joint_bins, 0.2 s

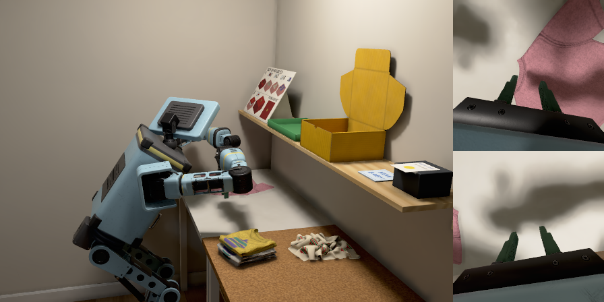R joints 130 21 -84 115 -82 95 94, 411 -39 888, 1 0 -100, 1 -100 0, 45. L joints 141 40 -100 107 103 -88 -115, 501 180 888, 0 0 -100, 1 100 0, 44. Torso joints 292. Base. Camera -78 -1991 1636, 24 94 -25, 97 -24 1

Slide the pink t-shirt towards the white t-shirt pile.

130 121 128 126 123 126 133 104 126 119 127 109 129 124 118 103 127 128 128 128
